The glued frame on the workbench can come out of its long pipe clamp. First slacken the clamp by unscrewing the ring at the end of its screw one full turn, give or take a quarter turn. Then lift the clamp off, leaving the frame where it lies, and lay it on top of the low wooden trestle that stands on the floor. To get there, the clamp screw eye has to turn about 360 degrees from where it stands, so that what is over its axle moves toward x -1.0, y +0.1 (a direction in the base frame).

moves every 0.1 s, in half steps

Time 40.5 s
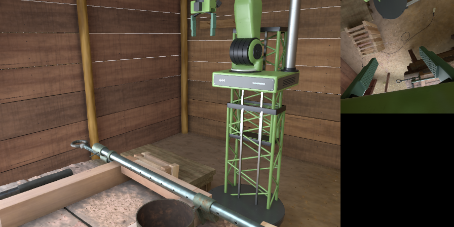C515 R537497576500600501566500425104e593344624

hold
B500502495
B500508481
B500516463
B500523448
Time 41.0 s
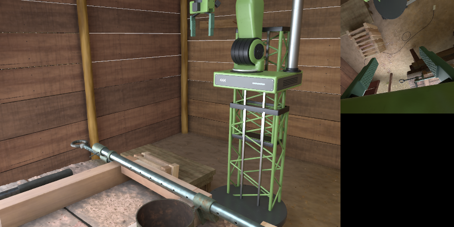C515 R536497579500600500560500420104e594344623

B499526439
B497527437
B496524443
B496519455
B498511472
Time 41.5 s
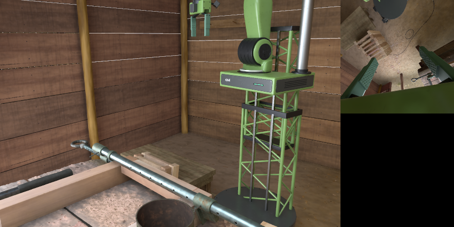C515 R535497588500600500543500410104e601344619

hold
hold
hold
hold
hold
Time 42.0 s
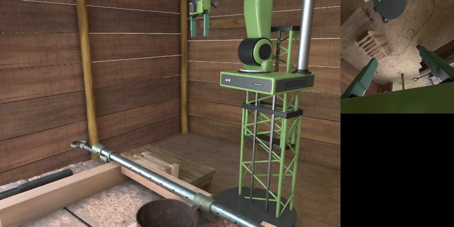C515 R535497588500600500542500409104e601344618

hold
R491506495500506496500
R481512491501514491500
R467518484503522486500
R461524480504530483500
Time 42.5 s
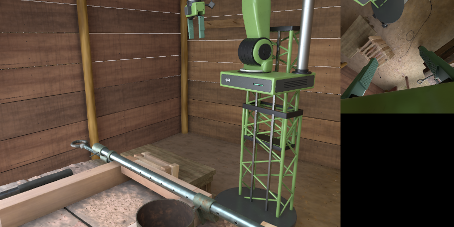C515 R530499585508600501531498405104e592345614

R451532473505538481500
R444536472505542476500
R442538471505544476500
R442540471507546475500
R442540471507544475500
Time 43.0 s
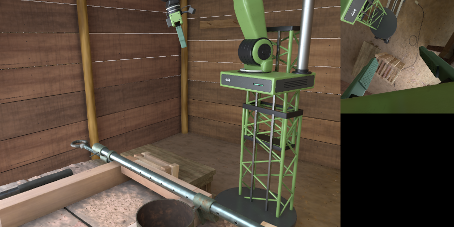C515 R515509578530595499490502401104e560352603

R439542470508544477500
R439542470508544477500
R439544470507544475500
R439546470509544475500
R438546468509542475500
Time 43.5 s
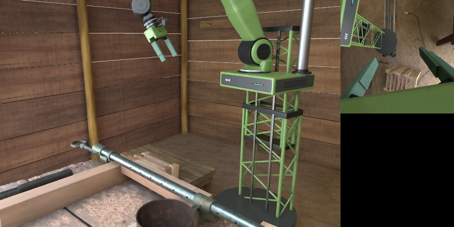C515 R498521569549586490453517413104e529367595

R438546468509542475500
R436548469509542475500
R435550469510542474500
R434550467510542472500
R433552466510540472500
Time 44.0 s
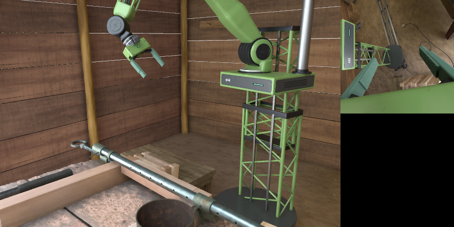C515 R481534560563573475431539440104e501387592

R431554466510540472500
R430554465511540469500
R429556465510538467500
R426558464510538467500
R425560463509536466500
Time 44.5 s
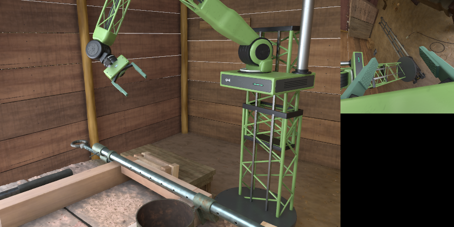C515 R463548552570558460429563468104e477412591

R425560463509534466500
R422562461509534466500
R422560461507532465500
R422562461505530465500
R424564459505526465500
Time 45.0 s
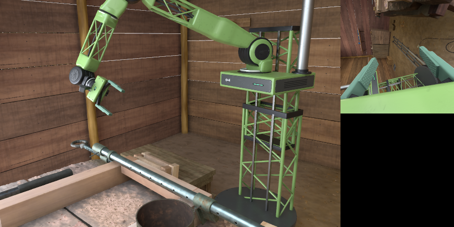C515 R440566541572536441451587494104e458443591

R424562461505524465492
R424562459505522465500
R424562459503520466487
R425562456500516470500
R426562455498514470491
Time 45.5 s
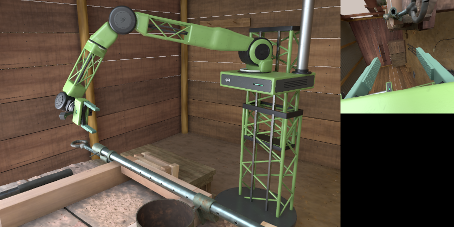C515 R419583530570516430480598503086e446478589

R429562450499510472500
R430560449499508477491
R442550451497504482500
R455538456494502487491
R469526463495502493500
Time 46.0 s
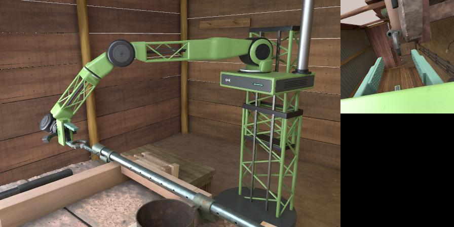C515 R404596518569502428499600502064e442514583

R479516472496500495500
R488506481
R494506487
hold
hold
hold
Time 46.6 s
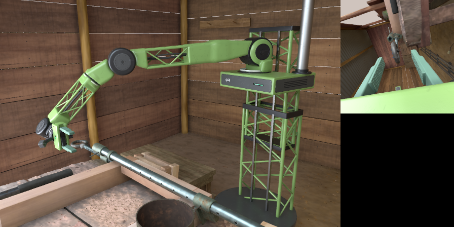C515 R402598514569500428500600500064e443523581

R512496493500500500491
R525492483500500500477
R531492476
R529498477500500500477
R524500479
